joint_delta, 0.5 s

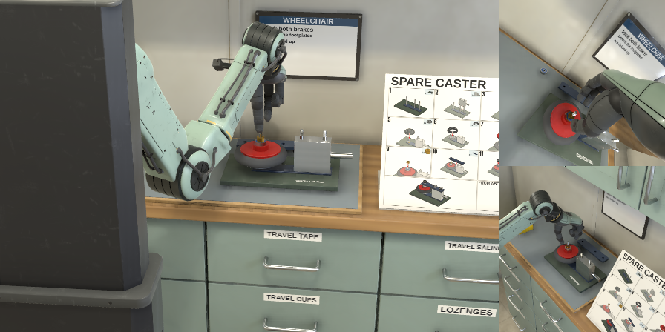R joints 27 25 100 15 -89 -20, 664 -218 1054, 4 0 -100, 100 -4 4, 46, tips 20 24 148, 31 89 150, 8 89 150, -13 48 80. Torso joints 748. Base. Camera -1099 -354 1788, 90 8 -43, 9 -100 0

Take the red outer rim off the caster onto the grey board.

R499466455501576480501t500501500i500500500m500500500r500500500 B500500500
